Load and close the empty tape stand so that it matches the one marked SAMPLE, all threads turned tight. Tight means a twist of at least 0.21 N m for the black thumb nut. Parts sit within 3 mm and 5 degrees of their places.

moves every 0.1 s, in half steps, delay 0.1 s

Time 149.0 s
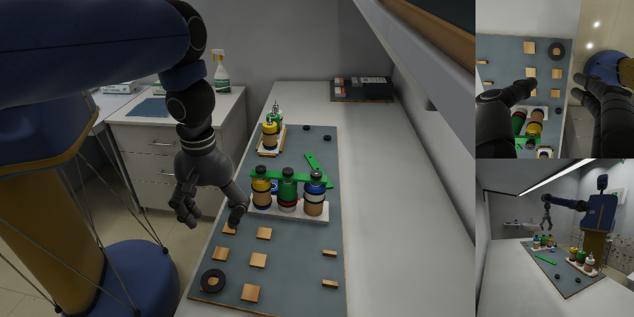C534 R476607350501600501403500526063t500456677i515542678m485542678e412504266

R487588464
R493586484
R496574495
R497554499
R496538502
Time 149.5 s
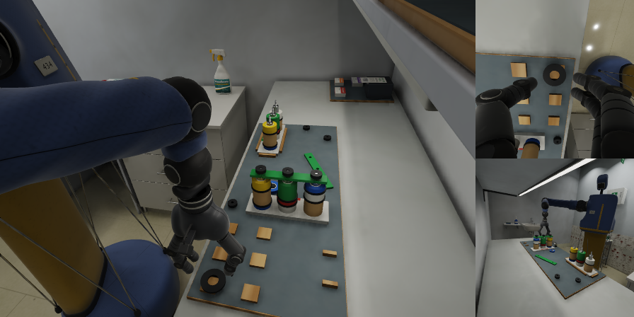C534 R474629340500600500403500526063t500456677i515542678m485542678e407513263

R497518503e500516500
R496504502
R498498501500500500500
hold
hold
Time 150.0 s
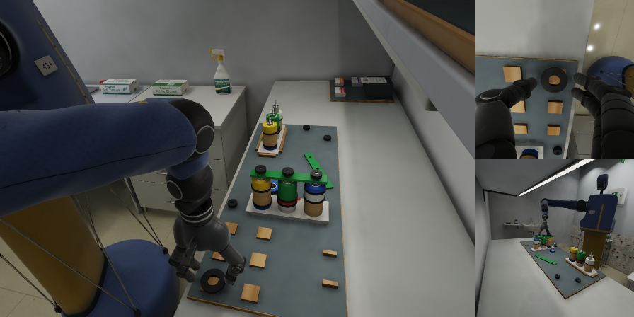C534 R474635340500600500403500526064t500456677i515542678m485542678e408515263

R502500504
R502506505
R502514504
R501518502
R499520503
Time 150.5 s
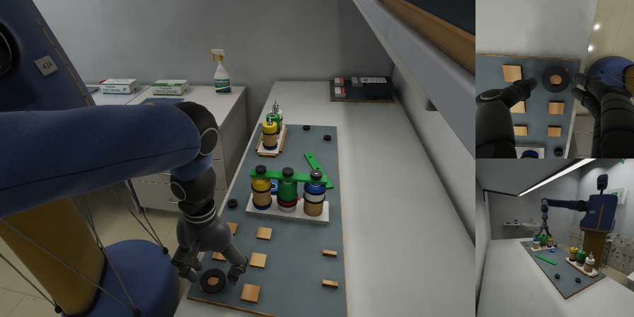C534 R474637341500600500403500526064t500456677i515542678m485542678e410515264

R498516501
R498508501
hold
hold
Rt500505500i500495500m500495500
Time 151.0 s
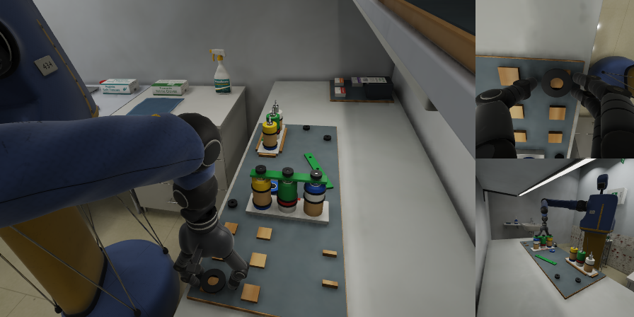C534 R475641340500600500403500526063t500456676i515542678m485542678e411516264

hold
hold
Rt500505500i500495500m500495500
Rt500505500i500495500m500495500
Rt500505500i500495500m500495500
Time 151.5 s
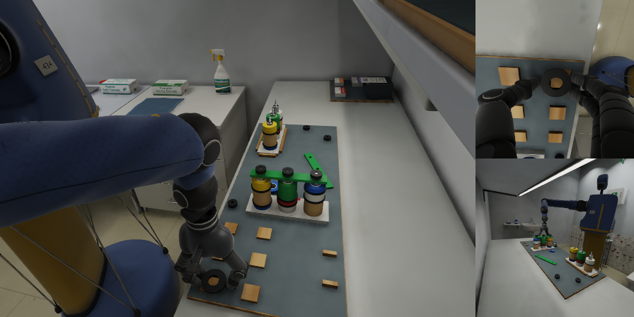C534 R475641340500600500403500526054t500460677i515537678m485536678e410516264

Rt500505500i500495500m500495500
Rt500501500i500499500m500499500
Rt500505499i500496499m500497499
Rt500509498i500494499m500495499
Rt500511497i500492498m500493498
Ri500492498
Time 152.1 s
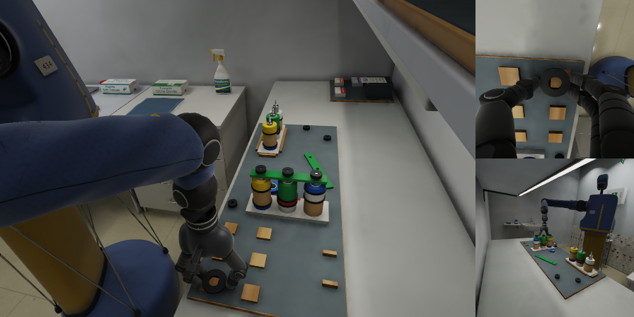C534 R475641341500600500403500526050t500463677i515536678m485534678e410516264

R496488502t500510498i500491498m500492498
R497466503500498500500
R497438503
R497410503
R500396509
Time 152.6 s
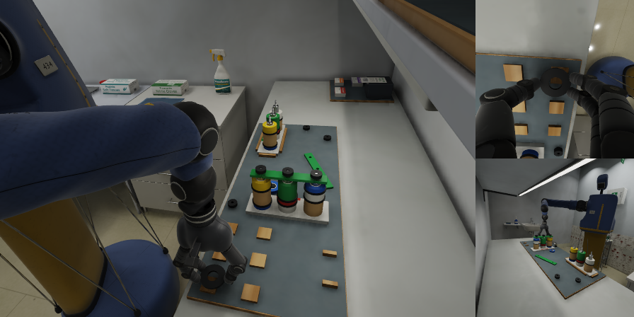C534 R475634341501600500403500525049t500463676i515535678m485534678e408515263

R504390520
R512398538
R519410564e552448529
R524430585e575436546
R528452599e587438558
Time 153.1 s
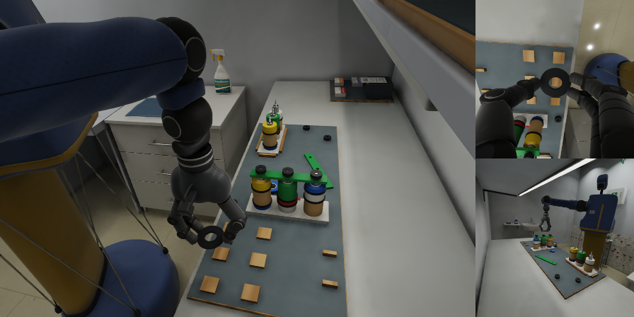C534 R478606350501600500403501525049t500463676i515535678m485534678e416503268

R529472605e589430568
R530484607e587434573
R530488609e587452578
R532494608e582468578
R532494608e578474579
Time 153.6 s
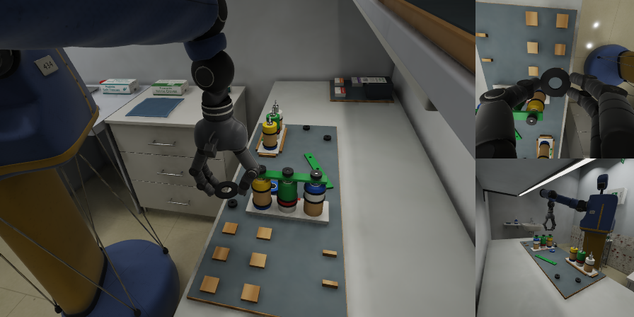C534 R486601378500600499403500525049t500463676i515535678m485534678e442487290

R530494609e575480581
R529494610e570480585
R529496610
R530494609
R530494609e559492590
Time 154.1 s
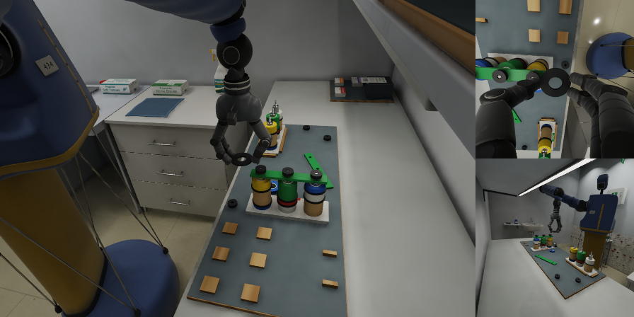C534 R494600404500600499403500525049t500463676i515535678m485534678e458482310

R530494609e554490592
R530494609e550496594
R530494609e545498594
R530494607
R530494609
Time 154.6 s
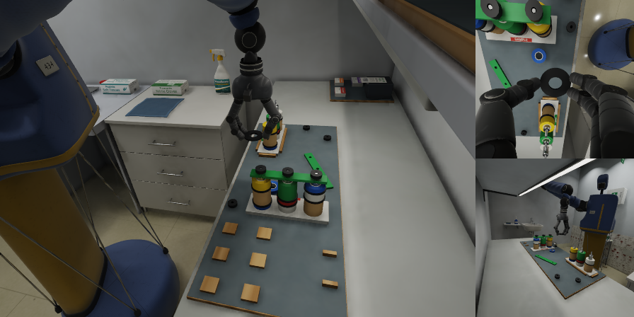C534 R503599433499600500403499525049t500463676i515535678m485534678e473479337

R529494610
R530494607501500497500e530504598
R530494607e525502601
R530494609e521504602
R528494608e517506604
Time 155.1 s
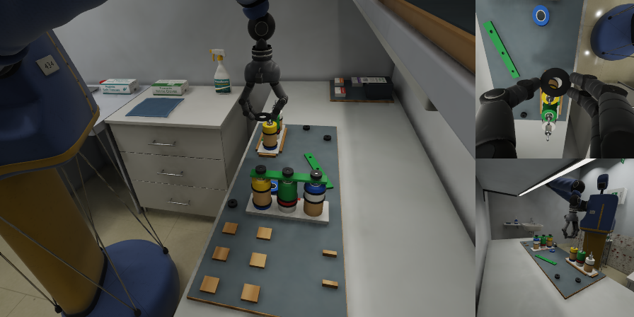C534 R512598462500600500403500525049t500463676i515535678m485534678e482479365

R530494607
R530494607
R530498607
R529502605
R526506598
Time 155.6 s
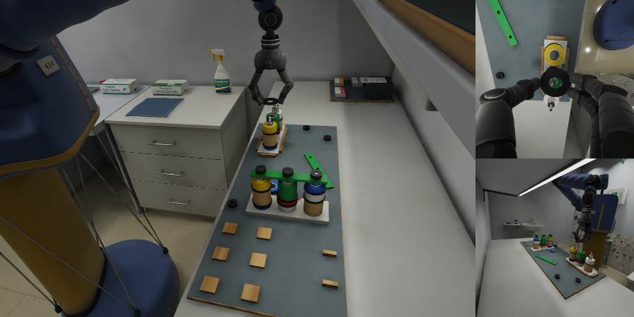C534 R522598494499600499403499525049t500463676i515535678m485534678e486482400

R523512586e496520591
R516518565
R510524542
R504522520
R501510506
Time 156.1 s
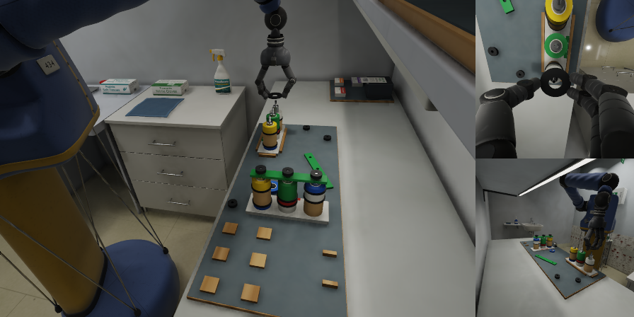C534 R527602511499600499403500525049t500463676i515535678m485534678e485486416

hold
hold
hold
R499516503
R501536502
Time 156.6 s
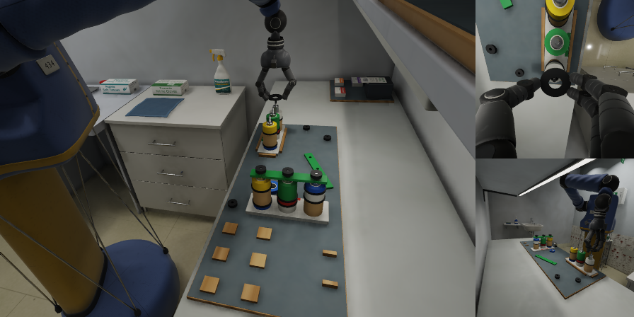C534 R527604512500600500403500525049t500463676i515535678m485534678e485488417

R498542501
R498536501
R496534502
R496532502
R496526502
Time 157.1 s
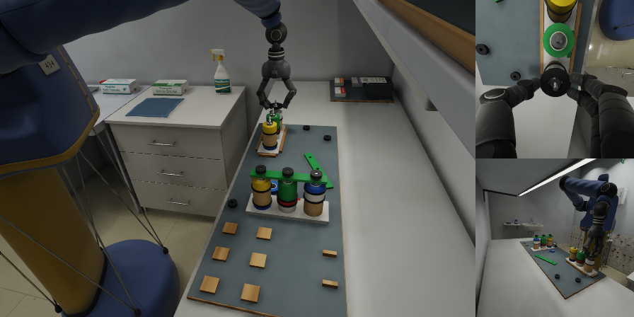C534 R528614512500600500403500525049t500463676i515535678m485534678e487494418

R498520501
R498510501
hold
hold
Rt500507499i500494499m500494499
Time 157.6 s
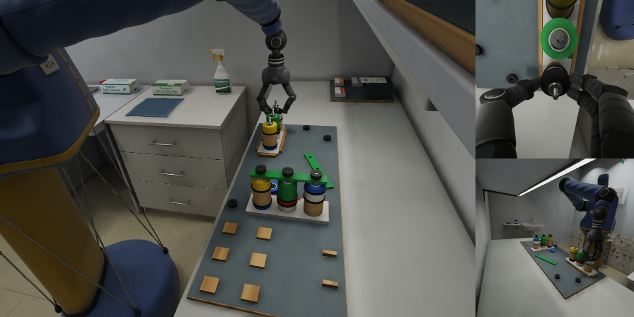C534 R528619512500600500403500525049t500463676i515535678m485534678e487497418

Rt500502500i500498500m500498500
Rt500499500i500501500m500501500
Rt500498500i500502500m500502500
Rt500497500i500503500m500503500
hold
Rt500499500m500503500
hold
Ri500501500
hold
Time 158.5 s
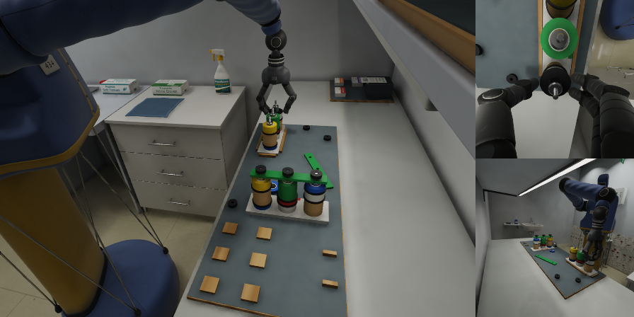C534 R528619512500600500403500525057t500459677i515539678m485539678e487497418

R498492501
R497474499
R497450493e495470493
R493430475e494454472
R490420452500498500500e495448450
R488432427500494500500
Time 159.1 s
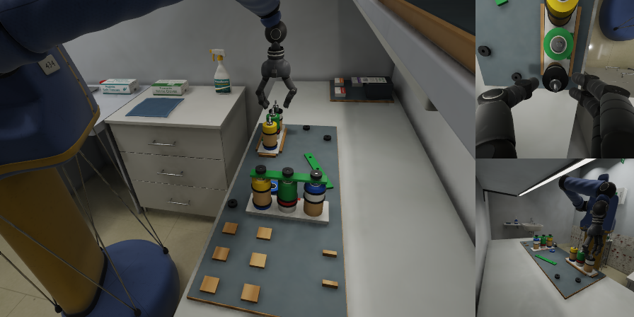C534 R527608508501600500403501525057t500459677i515539678m485539678e486487410

R486454408500494500500
R485478397499494503500
R484494394499494503500
R484504394498494501500e495492404
R484508394498494501500e492494407
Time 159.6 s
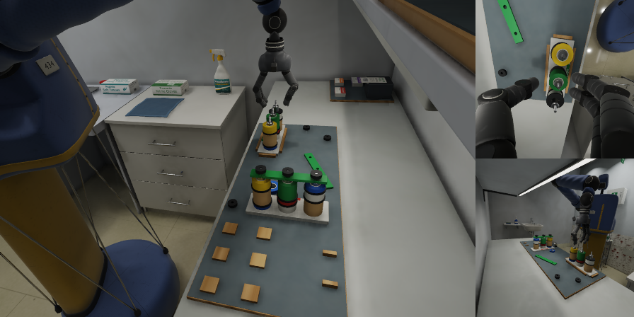C534 R524600485501600501402501520057t500459677i515539678m485539678e486481388

R482510394499494503500e490502404
R481512392499494503500e488506403
R483510392498494501500e483506402
R483510392498494501500e480506404
R484514394e477510407
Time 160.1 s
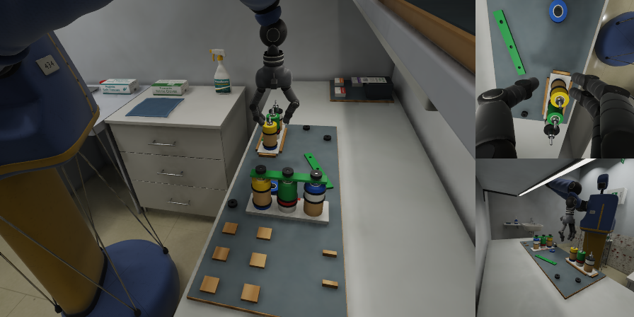C534 R519603453501600500401500514057t500459677i515539678m485539678e480480356

R483520396500496500500e474512411
R483534402500494500500
R486548408498494501500
R488568422498494501500
R490580441498494501500
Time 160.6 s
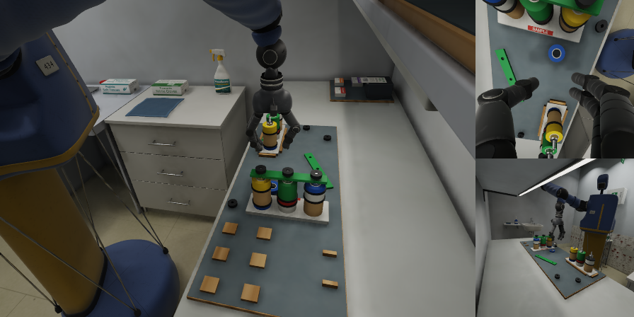C534 R516611428500600501400500509057t500459677i515539678m485539678e475484337

R492580466500494500500e504544483
R494574485500496500500
R497558497499498498500
R497542499
R499520503
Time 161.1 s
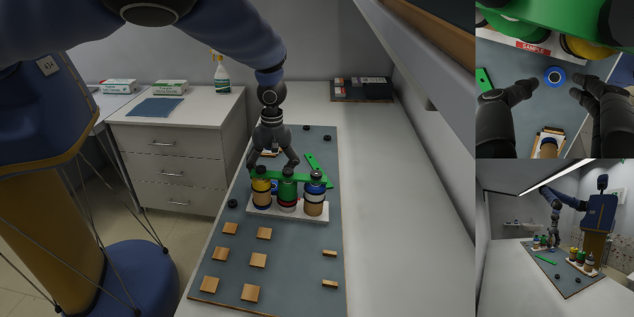C534 R514633419500600500400500505057t500459677i515539678m485539678e476496332

hold
hold
hold
R498496501
hold
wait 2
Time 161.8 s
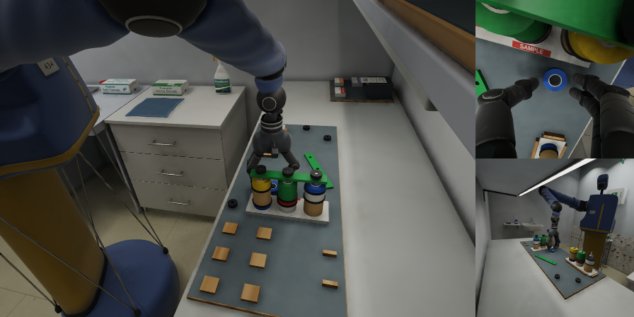C534 R515635419500600500400500505057t500459677i515539678m485539678e476497332

R499496503
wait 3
R499512503
R497524503
R497526503
R498518501
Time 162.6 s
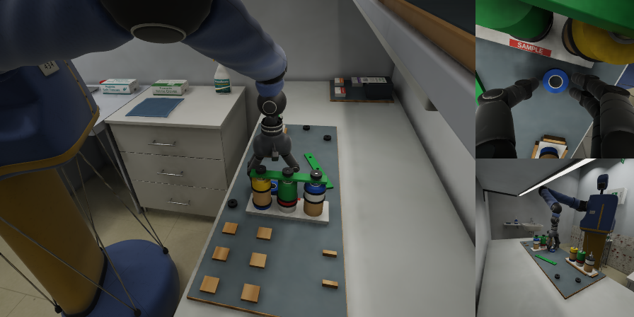C534 R515639420500600500400500505057t500459677i515539678m485539678e477500334

R498510501
R498500501500500500500
hold
Rt500499500
Rt500504500i500496500m500496500
Rt500505500i500495500
